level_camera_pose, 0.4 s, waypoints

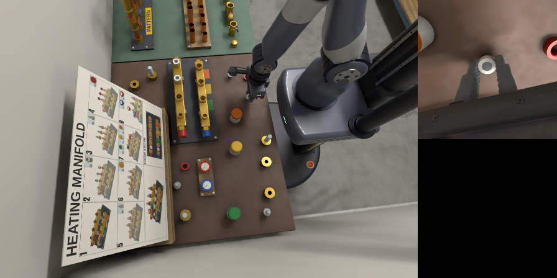R 181 770 432, 1 100 0, -11 0 99, 24. Base. Camera 801, 3 95 31, 100 -3 0
R545693358501600500489500599024 B500500500

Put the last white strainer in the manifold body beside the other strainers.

R545689358501600500489500599020
